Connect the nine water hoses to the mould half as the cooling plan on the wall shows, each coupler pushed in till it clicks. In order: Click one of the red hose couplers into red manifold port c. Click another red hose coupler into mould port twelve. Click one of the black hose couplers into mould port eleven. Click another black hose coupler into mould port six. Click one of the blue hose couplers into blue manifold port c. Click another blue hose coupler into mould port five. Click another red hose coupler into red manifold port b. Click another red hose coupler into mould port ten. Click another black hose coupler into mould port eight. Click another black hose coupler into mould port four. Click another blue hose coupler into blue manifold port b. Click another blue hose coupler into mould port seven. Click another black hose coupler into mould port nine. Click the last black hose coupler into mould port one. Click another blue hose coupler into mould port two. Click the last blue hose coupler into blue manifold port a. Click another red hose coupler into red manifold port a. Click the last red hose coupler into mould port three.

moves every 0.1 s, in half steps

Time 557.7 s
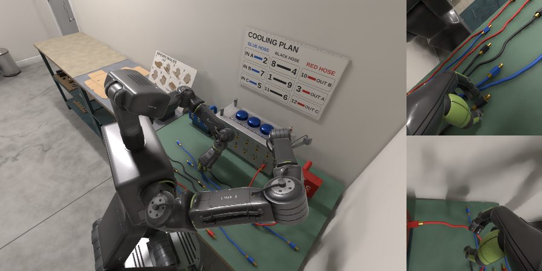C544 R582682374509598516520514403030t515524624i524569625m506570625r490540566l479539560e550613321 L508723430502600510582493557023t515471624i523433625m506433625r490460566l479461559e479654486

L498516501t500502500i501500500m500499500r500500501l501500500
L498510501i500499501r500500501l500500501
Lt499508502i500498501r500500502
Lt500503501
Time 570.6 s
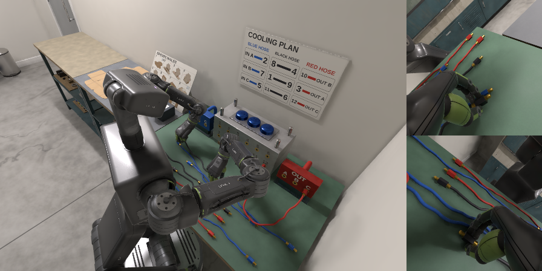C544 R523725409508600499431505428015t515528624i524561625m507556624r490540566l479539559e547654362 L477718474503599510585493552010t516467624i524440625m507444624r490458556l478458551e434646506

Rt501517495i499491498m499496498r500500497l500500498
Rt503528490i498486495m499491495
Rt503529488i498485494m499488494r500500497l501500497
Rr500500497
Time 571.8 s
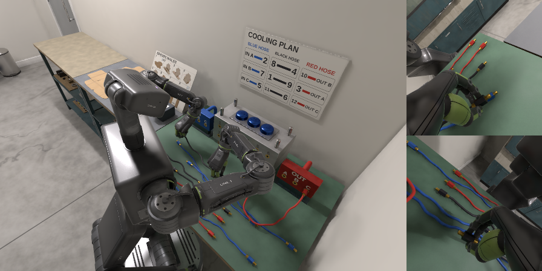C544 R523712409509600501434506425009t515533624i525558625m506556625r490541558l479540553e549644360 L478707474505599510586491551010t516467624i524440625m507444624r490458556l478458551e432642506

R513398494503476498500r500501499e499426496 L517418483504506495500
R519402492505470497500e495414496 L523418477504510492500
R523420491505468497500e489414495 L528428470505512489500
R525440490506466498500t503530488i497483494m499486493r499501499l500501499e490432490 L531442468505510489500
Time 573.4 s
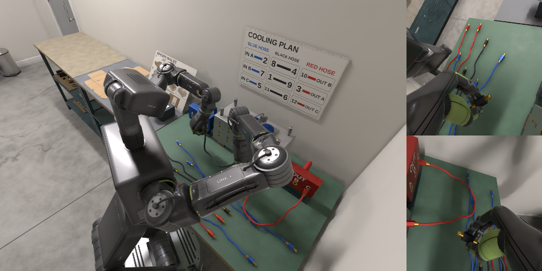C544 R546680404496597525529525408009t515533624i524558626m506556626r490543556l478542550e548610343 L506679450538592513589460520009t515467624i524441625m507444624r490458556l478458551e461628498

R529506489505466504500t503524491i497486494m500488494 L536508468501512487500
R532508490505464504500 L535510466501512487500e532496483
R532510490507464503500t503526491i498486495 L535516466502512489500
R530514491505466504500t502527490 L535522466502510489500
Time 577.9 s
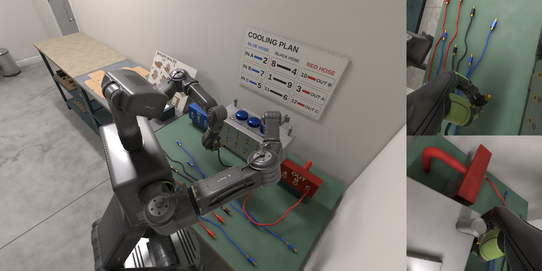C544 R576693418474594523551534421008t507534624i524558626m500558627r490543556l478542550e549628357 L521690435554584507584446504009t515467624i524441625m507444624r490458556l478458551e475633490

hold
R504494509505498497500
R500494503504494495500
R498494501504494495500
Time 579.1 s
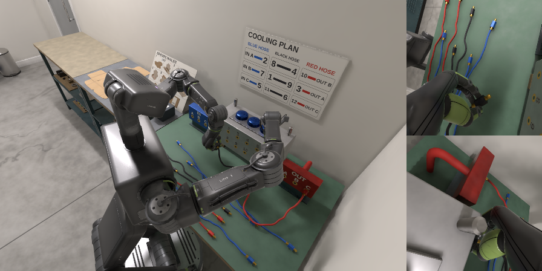C544 R576693418473594522555534423008t508535624i524558627m500559628r490543556l478542550e549627356 L522690436553584507584446505009t515467624i524441625m507444624r490458556l478458551e475632490

R507496510498504501500
R510496510500504500500
R511496512502504499500
R513496515
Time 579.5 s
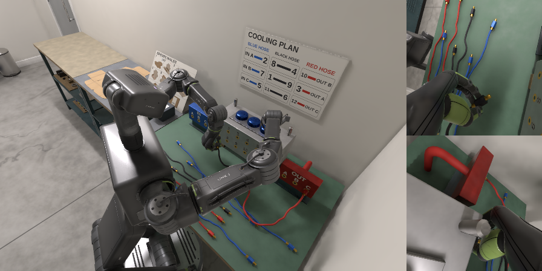C544 R577693419472594520552533421008t507535624i524558627m499559628r490543556l478542550e548628359 L521690435554584507584446505009t515467624i524441625m507444624r490458556l478458551e475633490

R514496517
R518496519
R519496521
hold
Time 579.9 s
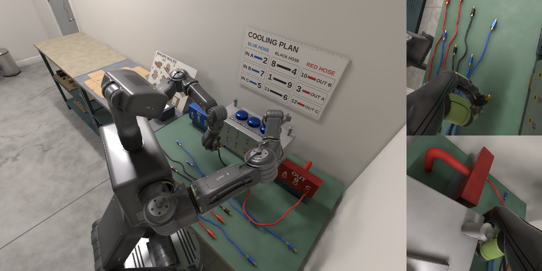C544 R578693419472594521552533421007t504536623i524556626m499561629r490543556l478542550e547629361 L521690435554584507584446504009t515467624i524441625m507444624r490458556l478458551e475633490

hold
R501496504503496498500
R495498496503494498500
R494498495502494496500
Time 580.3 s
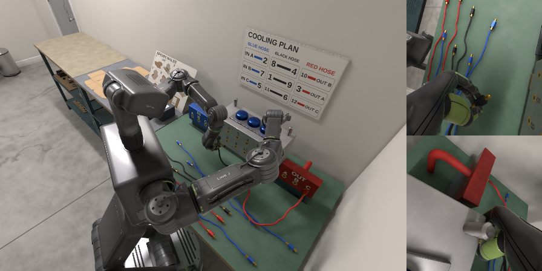C544 R578693420472594522553534422007t506536623i524556626m500560629r490543556l478542550e548629359 L522690436553584507584446505009t515467624i524441625m507444624r490458556l478458551e475633490

R494496495500494497500
R494496495
hold
Rt510528489i496484494m505481490
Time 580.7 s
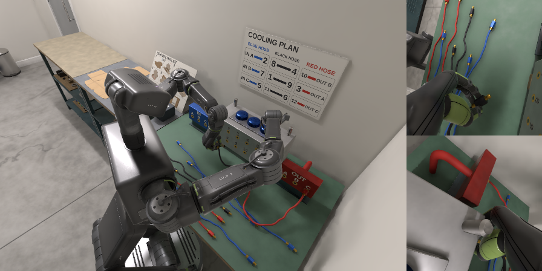C544 R577692420473594521555533424008t508535624i524557626m500559628r490543556l478542550e549627357 L522690436553584507584446505009t515467624i524441625m507444624r490458556l478458551e475632490

Rt510530488i496483493m505480489
Rt510531487i496482493m504479489
R499498496498500504500t508524491i497485494m502482491
R498496494495502506500
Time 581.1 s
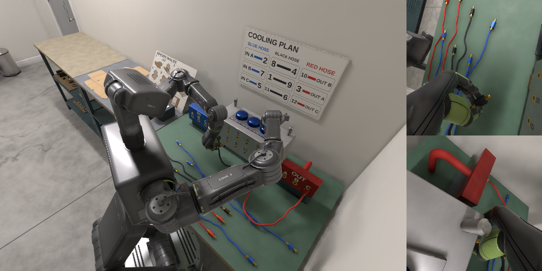C544 R577692419472594521555534423008t510534624i526557627m504559628r490543556l478542550e549628357 L522690436553584507584446505009t515467624i524441625m507444624r490458556l478458551e475632490

R502496499495504503500t507526490i495484494m501481490
R502498503497504502500t507526491i495485495m501482491
R503496505500504500500t507528489i495484494m500481490
R509494509500502500500t507531487i496483493m498479489
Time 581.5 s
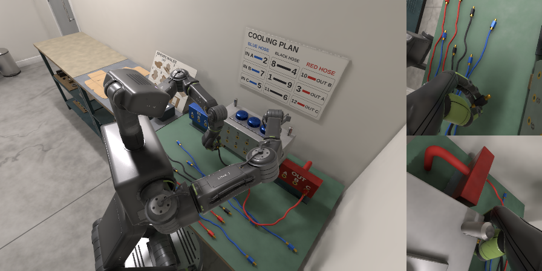C544 R577692419470593519552533421009t510534625i524556627m504559628r490543556l478542550e548629360 L521690436554584507584446505009t515467624i524441625m507444624r490458556l478458551e475632490

R509496509495502506500t508533486i496482492m500478488
R507494507493500507500
R506494505498492501500
R509496506505488494500
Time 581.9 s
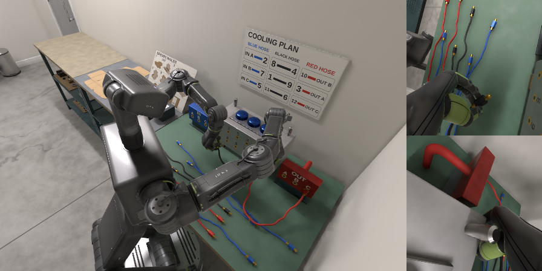C544 R578692419466593515552532421009t508534624i523556626m508559628r490543556l478542550e546630365 L521690436554584507584446505009t515467624i524441625m507444624r490458556l478458551e475633490

R506498505510492490500
R505500504514502488500
R502500506510510490500
R501498509505516497500
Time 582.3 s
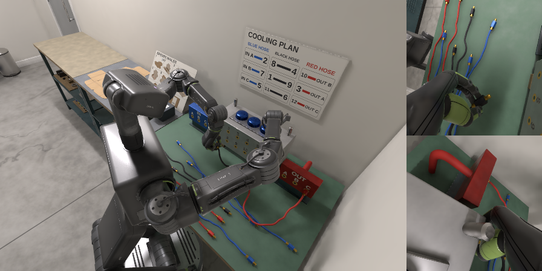C544 R578693419472594521555533423008t506534624i522555626m509559628r490543556l478542550e548629359 L522690436553584507584446505009t515467624i524441625m507444624r490458556l478458551e475633490

R502494510498516504500
R502492510493510507500
R502492510496498505500
R504496509500488500500
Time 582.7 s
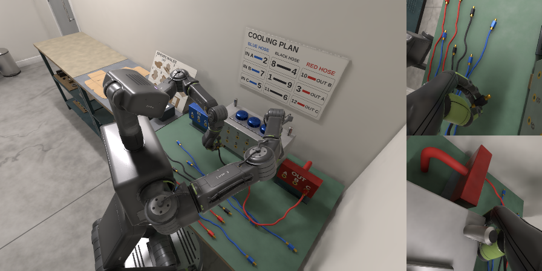C544 R578692420471594520547532418008t505534624i522555626m509559628r490543556l478542550e547630363 L522690436553584507584446505009t515467624i524441625m507444624r490458556l478458551e475633490

R507496510502490499500t514533486
R509496513
Rt512533487m496479489
hold
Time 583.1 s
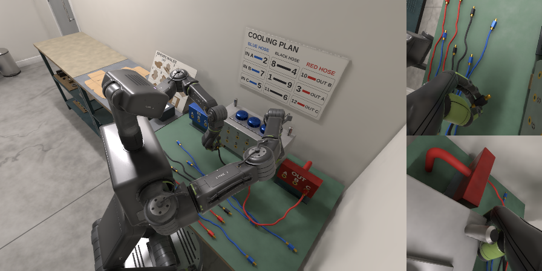C544 R578692420470593519551533420008t505534624i522555626m509559628r490543556l478542550e547630363 L521690435554584507584446505009t515467624i524441625m507444624r490458556l478458551e475633490

R503496505502496499500
R495496496502494499500
R491496494500494500500
R491496494500494500500
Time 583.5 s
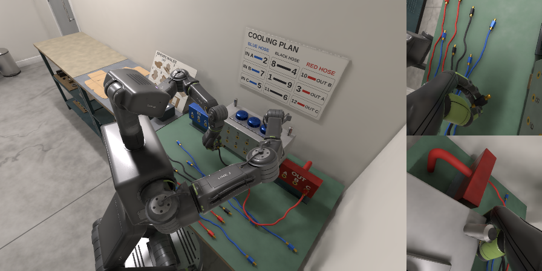C544 R578693420470593520553533422008t506533624i522555626m508559628r490543556l478542550e548629360 L522690436553584507584446505009t515467624i524441625m507444624r490458556l478458551e475633490

Re499492498
hold
hold
hold
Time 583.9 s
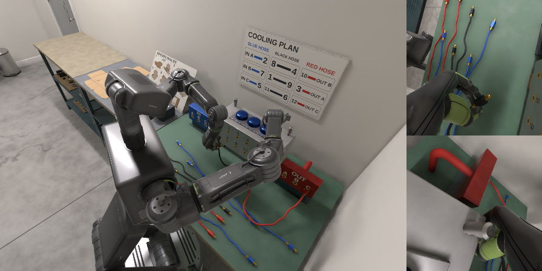C544 R578692419470593520555534423009t508533625i523556626m508558628r490543556l478542550e548627359 L522690436553584507584446505009t515467624i524441625m507444624r490458556l478458551e475632490

Rt508534486
R498498497500500500500
hold
hold
hold
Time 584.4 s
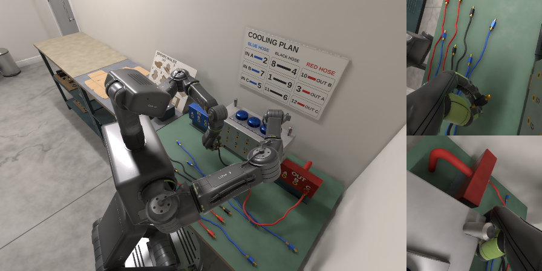C544 R578692419470593520554533423009t507533624i523555626m508558628r490543556l478542550e548627359 L522690436553584507584446505009t515467624i524441625m507444624r490458556l478458551e475632490

Rt506526491i498487495m498485493
Rt502509498i500495499m499495498
Rt500499500i500501500m500501500
Rt500497500i500503500m500503500
Rt500495499i499507500m500505499
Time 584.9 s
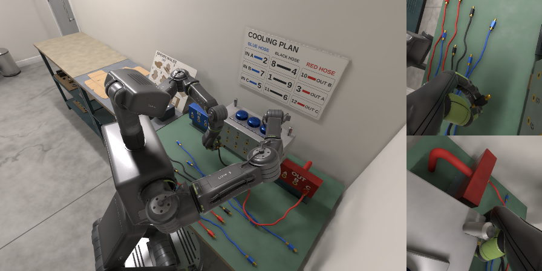C544 R578692419470593519555533423013t507531625i523558627m508561628r490543556l478542550e548627359 L522690436553584507584446505009t515467624i524441625m507444624r490458556l478458551e475632490

Rt504490499i500512499m500513498r500498503l500498504
Rt506494500m499509498r500497504l501497504
Rt506498500i501505499m499504498r500498507l500499504
Rm499498499l501500502
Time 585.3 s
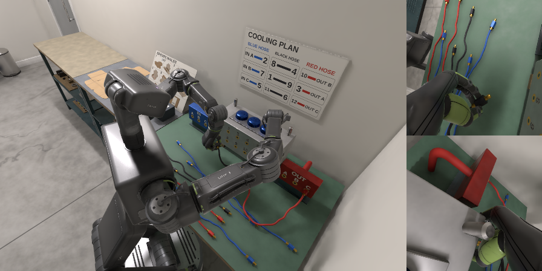C544 R578692419470593519555533423031t512524624i523568626m507570626r490540560l478540554e548628359 L522690436553584507584446505009t515467624i524441625m507444624r490458556l478458551e475632490

Rt503502500r500499503l500500502
Rt502502500r500500502
Rt502502500m500499500r500500502l500500502
Rt502502500r500500502
Rr500500502l501500502
R498494497
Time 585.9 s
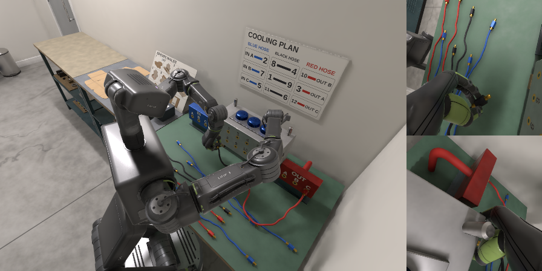C544 R578692419470593519555533423026t515527624i524568625m507568626r490540565l478540557e548628359 L522690436553584507584446505009t515467624i524441625m507444624r490458556l478458551e475633490

R489484488502498499500
R479472478502496496500l500500501
R466466465505492494500
R456468455509488491500t499499500
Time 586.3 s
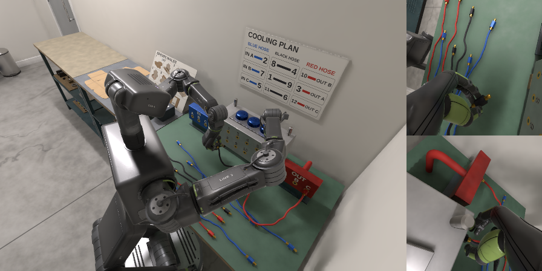C544 R575689416472594520557533425025t516527624i524568625m507568626r490540566l478540559e550623351 L522690436553584507584446505009t515467624i524441625m507444624r490458556l478458551e475633490

R452476453512486489500
R455484456512486489500l501499501
R464492466509488491500
R476496476507492495500
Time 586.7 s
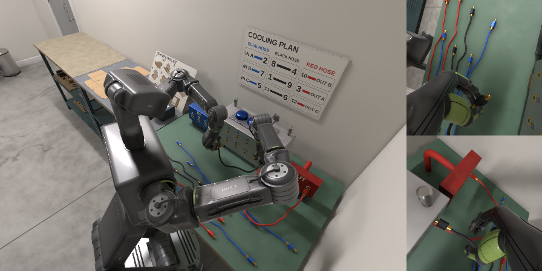C544 R566684407478594526567534434026t515526624i524568625m507567626r490540566l479539560e551617336 L522690436553584507584446505009t515467624i524441625m507444624r490458556l478458551e475633490

R486498488503496498500
hold
hold
R510500510
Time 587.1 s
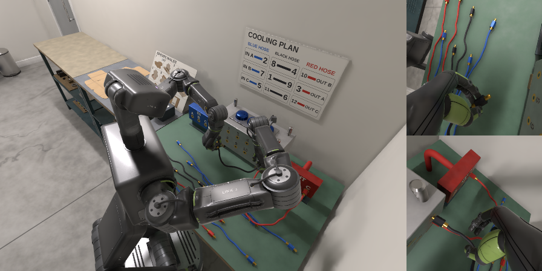C544 R564684405479594527569534436026t515526624i524568625m507567626r490540566l479539560e551617333 L522690436553584507584446505009t515467624i524441625m507444624r490458556l478458551e475633490

R522504524
R531510534
R536516541
R535522539
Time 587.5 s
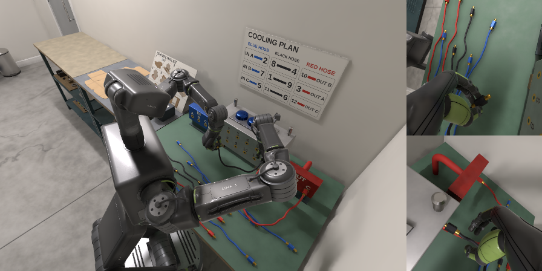C544 R570687412478594527569534436026t515526624i524568625m507567626r490540566l479539560e552620341 L522690436553584507584446505009t515467624i524441625m507444624r490458556l478458551e475633490

R527524532
R519522521
R511520512
R505510504
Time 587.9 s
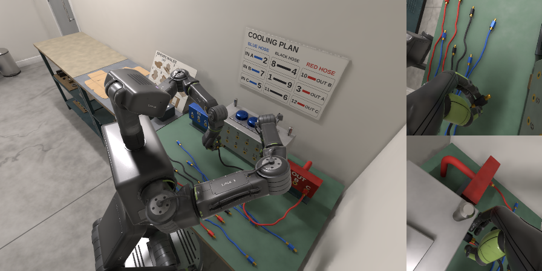C544 R575691417478594527569534436026t515526624i524568625m507567626r490540566l479539560e551624347 L522690436553584507584446505009t515467624i524441625m507444624r490458556l478458551e475632490

hold
hold
hold
R497498500502498499500
